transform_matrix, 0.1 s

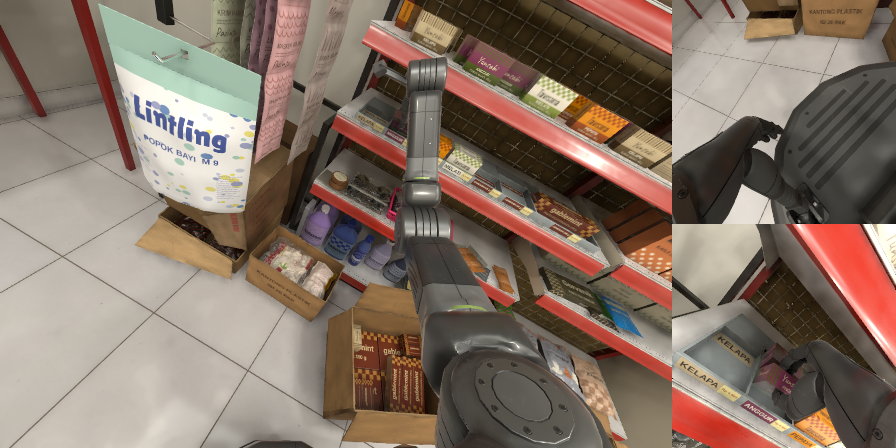R 572 -768 816, 3 -41 -91, 37 -84 39, 23, tips 15 29 123, 24 68 125, 6 68 124, -10 43 56, -22 41 51. L 170 131 304, -35 -13 -93, -91 28 31, 96, tips 15 12 123, 21 -106 124, 4 -106 125, -13 -107 122, -28 -104 102. Base. Head -48 29. Camera 287 -70 1048, 30 -65 -70, -66 -67 34
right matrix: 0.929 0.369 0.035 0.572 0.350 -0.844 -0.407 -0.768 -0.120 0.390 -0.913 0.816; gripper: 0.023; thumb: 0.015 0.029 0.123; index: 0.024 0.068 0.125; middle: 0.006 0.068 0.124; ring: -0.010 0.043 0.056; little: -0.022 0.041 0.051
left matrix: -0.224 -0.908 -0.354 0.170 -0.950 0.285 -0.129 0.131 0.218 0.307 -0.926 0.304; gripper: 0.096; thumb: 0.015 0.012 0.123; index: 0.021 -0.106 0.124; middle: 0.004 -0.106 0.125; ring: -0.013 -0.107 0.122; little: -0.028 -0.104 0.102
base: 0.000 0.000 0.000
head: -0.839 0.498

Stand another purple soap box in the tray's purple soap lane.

right matrix: 0.929 0.368 0.039 0.575 0.350 -0.840 -0.415 -0.774 -0.120 0.399 -0.909 0.815; gripper: 0.009; thumb: 0.020 0.066 0.106; index: 0.021 0.047 0.117; middle: 0.005 0.050 0.117; ring: -0.011 0.043 0.056; little: -0.021 0.041 0.051
left matrix: -0.225 -0.909 -0.352 0.170 -0.950 0.285 -0.129 0.131 0.218 0.305 -0.927 0.304
